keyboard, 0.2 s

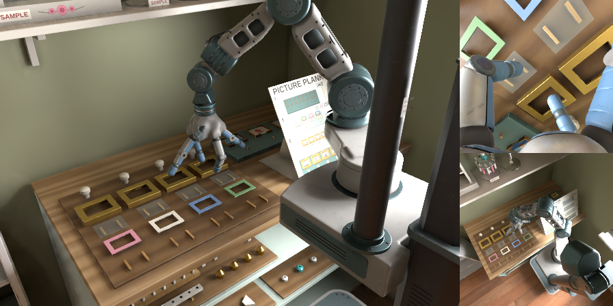R -82 572 998, 0 100 0, -60 0 80, 58, tips 0 -38 157, 124 0 138, 0 39 158, -124 0 138. Base. Camera 645, -2 48 88, 100 4 0

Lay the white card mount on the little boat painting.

> a21 s41 x1
